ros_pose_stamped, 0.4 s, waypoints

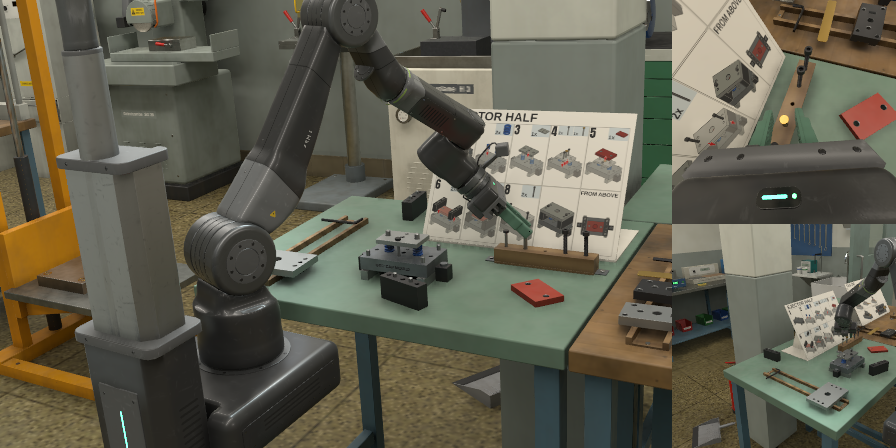R 599 -292 76, 30 -63 -72, -90 -43 0, 31. Base. Camera -932 -913 652, 78 54 -31, 55 -83 -8
pose: {position: {x: 0.5991, y: -0.2922, z: 0.0764}, orientation: {x: 0.785, y: -0.493, z: 0.318, w: 0.201}}
gripper: {position: 0.0305}
base: {forward: 0.0000, left: 0.0000, turn_left: 0.000}

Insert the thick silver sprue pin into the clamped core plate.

pose: {position: {x: 0.5986, y: -0.2915, z: 0.0766}, orientation: {x: 0.785, y: -0.492, z: 0.317, w: 0.204}}
gripper: {position: 0.0000}
base: {forward: 0.0001, left: 0.0001, turn_left: 0.000}
